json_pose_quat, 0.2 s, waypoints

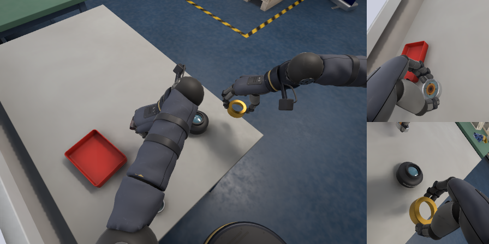R 559 -181 944, 0 0 -100, 85 53 0, 53, tips 15 13 124, 23 80 125, 6 80 125, -11 43 56, -22 42 51. L 659 88 929, 0 0 -100, -60 -80 1, 37, tips 16 -20 124, 24 -72 125, 6 -72 125, -10 -42 57, -22 -42 51. Camera 376 189 1458, 40 -32 -86, -59 -81 3
{"right": {"position": [0.559, -0.181, 0.944], "rotation": [0.002, 0.483, 0.875, -0.001], "gripper": 0.053, "thumb": [0.015, 0.013, 0.124], "index": [0.023, 0.080, 0.125], "middle": [0.006, 0.080, 0.125], "ring": [-0.011, 0.043, 0.056], "little": [-0.022, 0.042, 0.051]}, "left": {"position": [0.659, 0.088, 0.929], "rotation": [0.002, 0.949, -0.314, -0.001], "gripper": 0.037, "thumb": [0.016, -0.020, 0.124], "index": [0.024, -0.072, 0.125], "middle": [0.006, -0.072, 0.125], "ring": [-0.010, -0.042, 0.057], "little": [-0.022, -0.042, 0.051]}}

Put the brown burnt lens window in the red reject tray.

{"right": {"rotation": [0.001, 0.482, 0.876, -0.001], "gripper": 0.038, "thumb": [0.015, 0.031, 0.122], "index": [0.022, 0.072, 0.124], "middle": [0.006, 0.072, 0.124], "ring": [-0.010, 0.043, 0.056], "little": [-0.022, 0.041, 0.051]}, "left": {"position": [0.670, 0.136, 0.924], "rotation": [-0.003, 0.961, -0.276, 0.001], "gripper": 0.022, "thumb": [0.017, -0.037, 0.120], "index": [0.022, -0.061, 0.123], "middle": [0.006, -0.063, 0.122], "ring": [-0.010, -0.043, 0.056]}}
